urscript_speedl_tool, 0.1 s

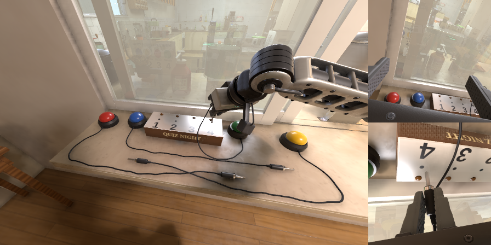R 106 237 335, -20 81 55, -96 -5 -28, 15. L -357 -50 162, 30 12 94, 95 -9 -29, 110. Base. Head -3 40. Camera 371, 0 64 77, 100 0 0

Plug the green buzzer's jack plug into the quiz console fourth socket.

speedl(in_tool([0.016, -0.019, 0.043, -0.01, -0.05, -0.26]), a=5) # right
rq_move(255) # right
speedl(in_tool([0.000, 0.000, 0.000, 0.00, 0.00, 0.00]), a=5) # left
rq_move(0) # left
set_base([0.000, 0.000, 0.00])
set_head([0.00, 0.00])
